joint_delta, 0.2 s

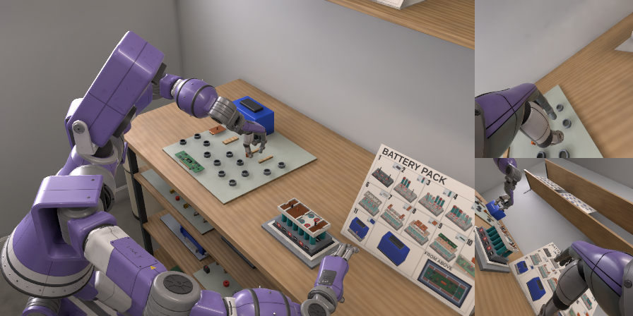R joints 111 54 -110 63 19 47 50, 657 -246 152, 56 48 -67, 21 71 68, 96, tips 15 -12 123, 21 106 124, 4 106 125, -13 107 122. L joints 116 73 -95 118 49 -77 82, 509 342 125, 4 0 -100, -86 -51 -3, 13, tips 15 -27 125, 15 -66 126, 6 -44 74, -10 -40 66. Torso joints 438. Base. Camera 367 -1087 1105, 4 82 -57, 100 -8 -3

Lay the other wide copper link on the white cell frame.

R503502500503499498501500t500500500i500500500m500500500r500500500 L509583488490520558425501t500500500i499500500m500500500r500500499 T499 B500500500
